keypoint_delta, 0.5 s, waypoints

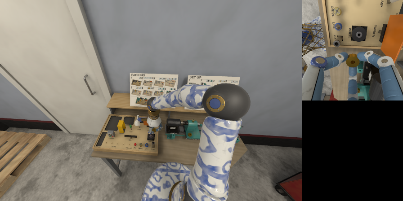R 20 622 384, 2 100 0, 52 -1 85, 22, tips 0 -19 147, 17 9 146, -16 10 147. Base. Head 4 42. Camera 812, 0 67 74, 100 0 0

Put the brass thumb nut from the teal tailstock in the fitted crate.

R370511484512499511486500490t500511495i488494494m512491493 B500500500
